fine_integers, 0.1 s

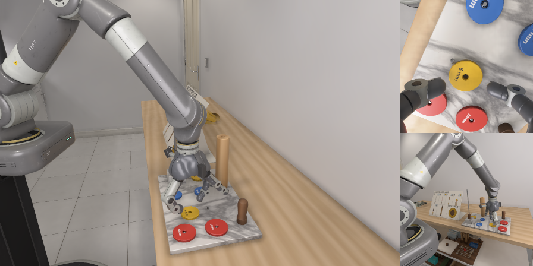R 604 -104 50, 2 2 -100, 74 67 2, 54, tips 0 -40 164, 30 117 163, 0 38 165, -30 117 163. Camera 649 -740 516, -2 93 -35, 100 2 0
60396,-10376,5031,12717,28641,338,5443,0,-3979,16375,3035,11721,16343,0,3793,16515,-3034,11721,16342

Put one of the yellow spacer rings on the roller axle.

60306,-10376,3520,12709,28630,344,5515,0,-3986,16376,3034,12092,15985,0,3828,16523,-3034,12092,15985
